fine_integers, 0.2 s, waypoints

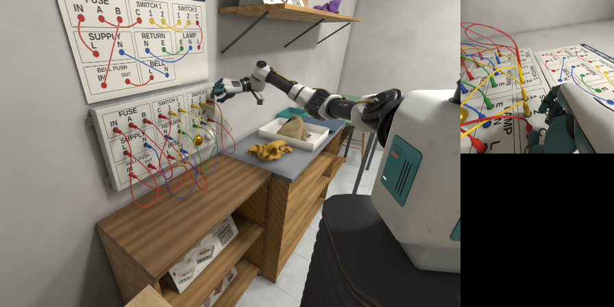R 540 -624 1137, 82 -6 -56, 40 77 50, 17, tips 17 25 107, 17 70 107, 6 44 74, -10 40 65, -21 39 58. Base. Camera 347 386 1404, 10 -88 -47, -99 -12 0
54016,-62413,113738,7726,20485,3274,1741,1722,2460,10710,1686,7041,10744,628,4360,7365,-1002,4046,6457,-2109,3949,5835,0,0,0

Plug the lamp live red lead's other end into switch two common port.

51412,-60215,116562,6692,21271,3171,1883,1704,2378,10732,1733,7026,10762,624,4345,7354,-999,4036,6598,-2077,3957,5848,-6,3,2
